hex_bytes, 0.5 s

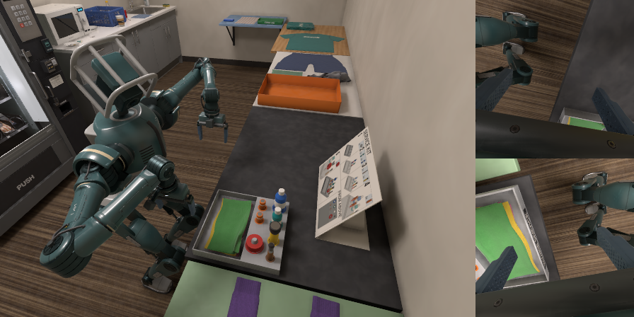R -222 696 575, 3 99 12, -97 0 23, 110. L -126 695 985, -3 100 -10, 97 0 -23, 110. Base. Camera 863, -1 64 77, 100 2 0

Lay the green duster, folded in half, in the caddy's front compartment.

done
